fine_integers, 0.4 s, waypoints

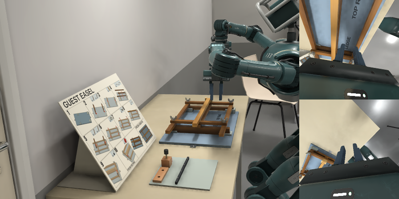R 362 -244 989, 0 0 -100, -65 -76 0, 24. L 340 176 913, 0 19 -98, -100 0 0, 27. Base. Camera 150 1702 1323, 30 -92 -26, -95 -29 -6
36224,-24362,98870,29440,-10931,57,2442,33974,17557,91289,-21172,21260,1935,2693,0,0,0

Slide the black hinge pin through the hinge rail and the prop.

36205,-25299,97552,29363,-10899,-15,2442,38243,31877,90271,-19379,19435,5014,2693,0,0,0
